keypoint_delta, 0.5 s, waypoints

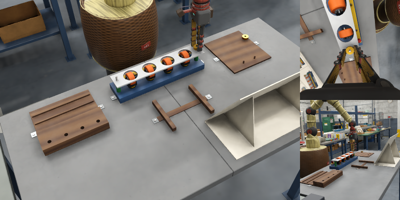R 155 879 1118, 0 100 -1, -25 1 97, 27. Camera 992, -4 73 68, 100 5 0

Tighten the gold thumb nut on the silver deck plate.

R498500495459500523541499479
